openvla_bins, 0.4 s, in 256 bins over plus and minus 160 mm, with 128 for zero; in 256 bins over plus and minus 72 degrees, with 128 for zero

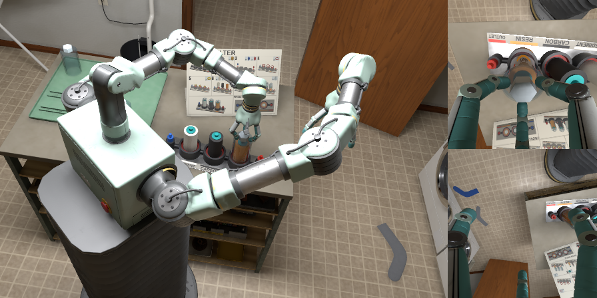R 332 -66 1236, -9 62 78, -67 -61 41, 142, tips 0 -82 147, 71 41 147, -71 41 147. L 79 -55 1514, -10 62 78, -92 23 -30, 44, tips 0 31 147, 25 -15 146, -26 -15 147. Base. Camera 1321, 9 -62 -78

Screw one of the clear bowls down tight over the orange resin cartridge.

128 128 128 128 128 128 255 128 128 128 128 128 128 128 128 128 129 128 128 129 124 123 87 128 128 128 128 128 128 128 128 128 128 128 128
